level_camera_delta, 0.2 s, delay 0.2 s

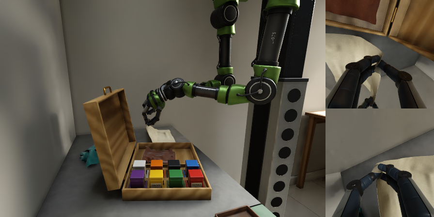R -100 260 1067, -43 84 32, 90 44 5, 0, tips 0 -5 146, 12 4 147, -12 5 147. L -78 260 849, -40 90 15, -91 -38 -17, 0, tips 0 3 146, 12 -8 147, -12 -6 147. Base. Camera 399, 0 22 98, 100 0 0

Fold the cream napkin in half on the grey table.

R498502500500500501500t500517491i500486493m500486493 L498502499500500501500t500482490i500515493m500513494 B500500500
